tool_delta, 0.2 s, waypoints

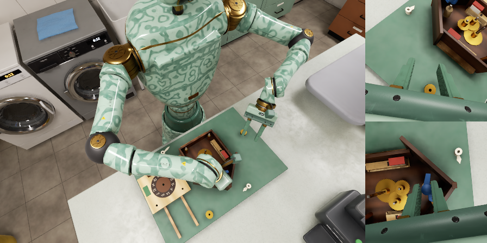R 97 705 158, 34 92 18, 59 -6 -81, 19. L 227 712 306, -31 76 -56, -88 -1 48, 42. Base. Camera 808, -6 88 47, 100 7 0

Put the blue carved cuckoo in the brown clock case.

R495499511506501503481 L500500499 B500500500
